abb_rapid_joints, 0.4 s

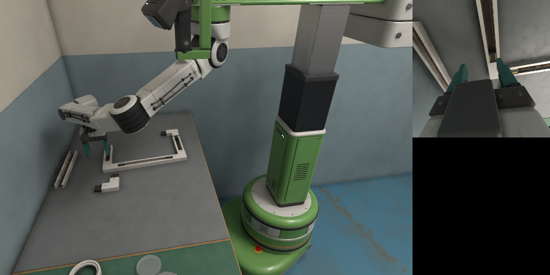R joints -41 69 100 85 -70 -79 38, 808 -59 58, 0 0 -100, -100 -7 0, 68. Torso joints 472. Base. Camera 517 957 718, -16 -84 -52, -98 18 0
MoveAbsJ [-41.1,69.3,99.5,85.4,-69.7,-79.4,38.3], vmax, fine, tool0;
g_MoveTo 67.6;
Set_torso [471.8];
Set_base [0.0,0.0,0.0];

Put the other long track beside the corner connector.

MoveAbsJ [-40.2,71.4,96.8,66.2,-75.3,-76.6,59.6], vmax, fine, tool0;
g_MoveTo 81.5;
Set_base [-0.1,0.0,0.0];
